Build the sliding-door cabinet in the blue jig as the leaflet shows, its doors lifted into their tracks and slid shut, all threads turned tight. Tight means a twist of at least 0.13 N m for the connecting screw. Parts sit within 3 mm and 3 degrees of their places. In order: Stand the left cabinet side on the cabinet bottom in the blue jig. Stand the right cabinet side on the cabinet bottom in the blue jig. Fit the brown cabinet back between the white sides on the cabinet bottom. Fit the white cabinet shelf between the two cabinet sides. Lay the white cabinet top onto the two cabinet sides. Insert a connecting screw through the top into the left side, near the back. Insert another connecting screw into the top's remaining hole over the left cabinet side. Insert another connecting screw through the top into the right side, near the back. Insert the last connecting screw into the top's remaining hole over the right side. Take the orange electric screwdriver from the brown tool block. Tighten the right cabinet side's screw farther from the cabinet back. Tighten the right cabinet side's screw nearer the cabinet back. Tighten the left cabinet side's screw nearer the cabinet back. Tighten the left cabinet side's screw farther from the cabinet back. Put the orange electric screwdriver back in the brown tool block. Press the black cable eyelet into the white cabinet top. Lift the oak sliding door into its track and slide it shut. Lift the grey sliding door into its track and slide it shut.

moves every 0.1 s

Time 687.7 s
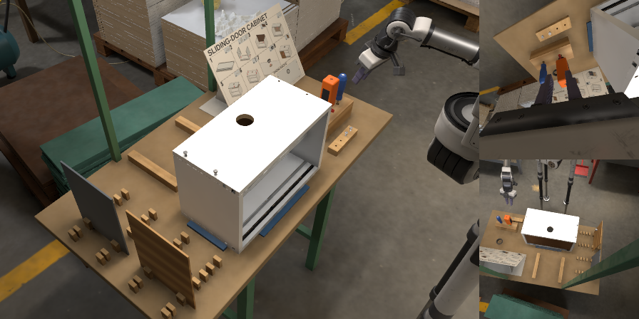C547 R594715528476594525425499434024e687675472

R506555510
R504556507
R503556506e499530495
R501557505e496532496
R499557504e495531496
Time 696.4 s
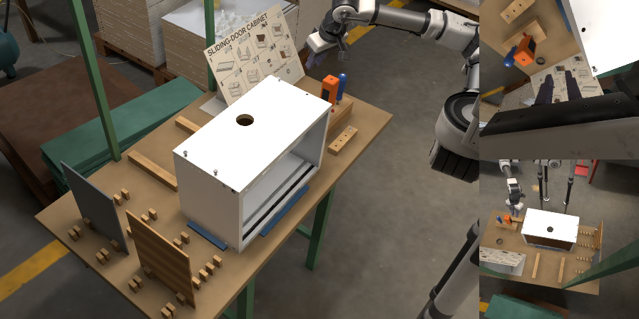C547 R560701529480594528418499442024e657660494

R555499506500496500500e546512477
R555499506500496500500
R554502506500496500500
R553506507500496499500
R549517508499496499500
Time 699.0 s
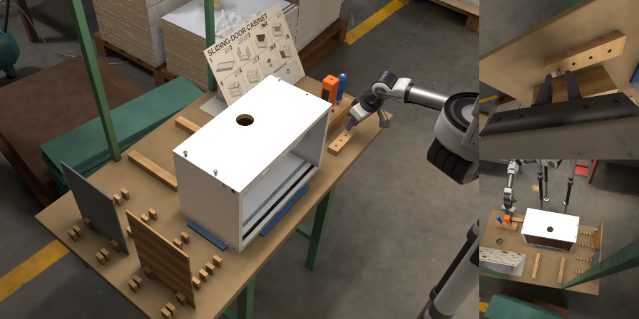C547 R599770538477594525425499434024e683704468

R499511500
R500507500
hold
hold
R500500500500500500476
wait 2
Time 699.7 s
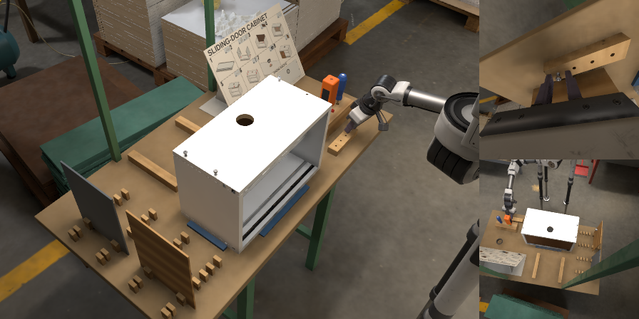C547 R598773538476594526425499434024e683705467

hold
hold
hold
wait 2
R500490500
R500480500
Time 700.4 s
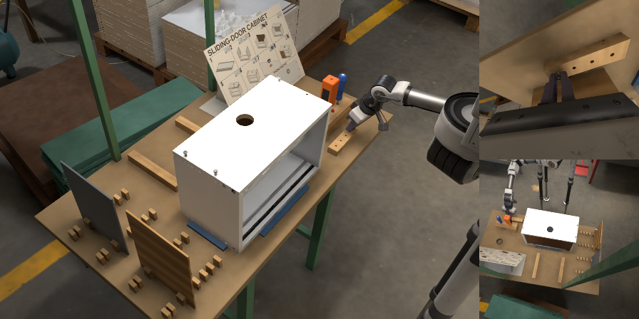C547 R598772538476594525425499434009e683704468

R501471500e504487502
R500466499e505486501
R501457498e506481502
R501450497e507476503
R501446496500501500500e506475503
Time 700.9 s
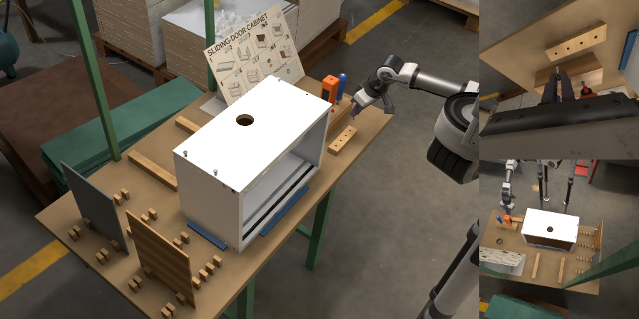C547 R599752538477594526425499434009e686695469

R500445496500503500500
R498446496500508500500
R495449495500513500500
R494454494500517500500
R494459494500518500500e492479511
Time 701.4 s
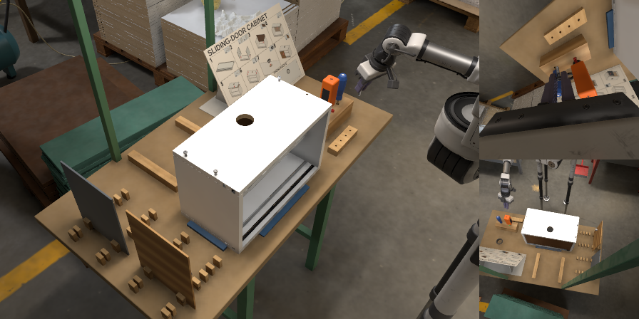C547 R598726535482594530415500448009e686681472

R494462495500519501500
R494462495500519501500
R494462494500519500500
R493463493500519500500
R490466493500520500500
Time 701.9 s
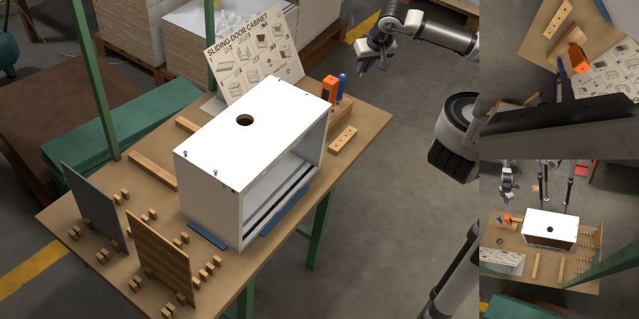C547 R595706532492594534402499479009e681669477

R487471492499520500500
R480478489499519500500
R474486486500519500500
R466494483500519500500e466469517
R461500481500519500500e459469518
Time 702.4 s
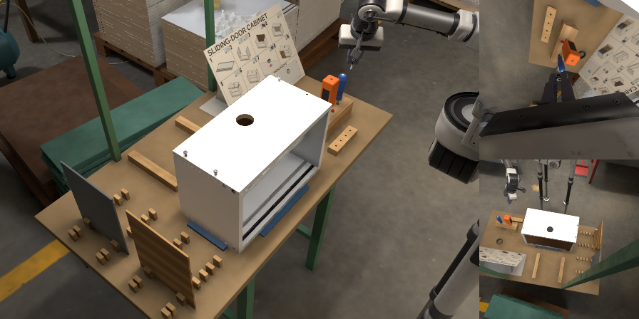C547 R584696526504594534401499514009e668656486

R458504479500519500500
R457506478500519500500
R457506479500519500500
R458505479500518500500e448487513
R464506482500515500500e456481506
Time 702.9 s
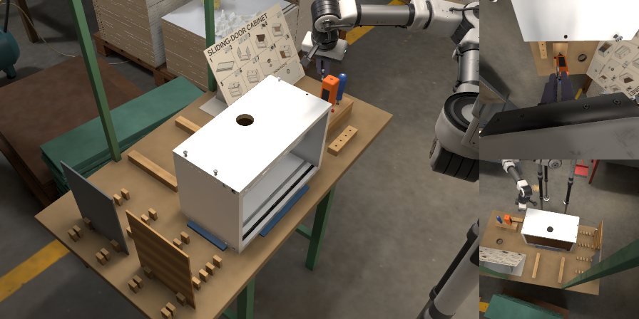C547 R562699516516594531411500546009e643647496

R472507485500512501500e466486503
R481510489500507501500
R487513492
R493510496
R498504498500500500500
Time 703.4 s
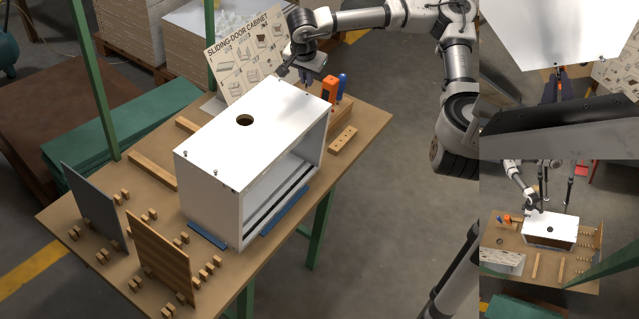C547 R552704511519594529417499555009e632645498

hold
hold
hold
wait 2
R502502500
R503504500
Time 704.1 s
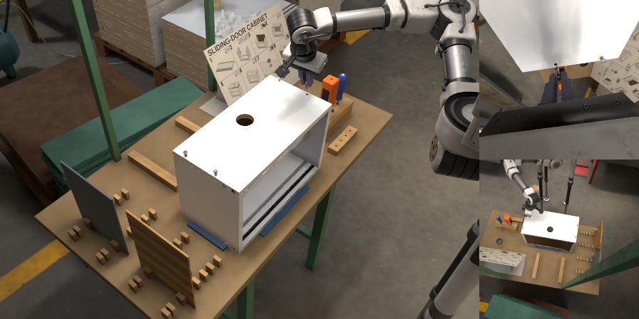C547 R552704511519594529417499556009e632645498

R503506501
R502505501499500499500
R501505501
R501505500500500500500
R500506500
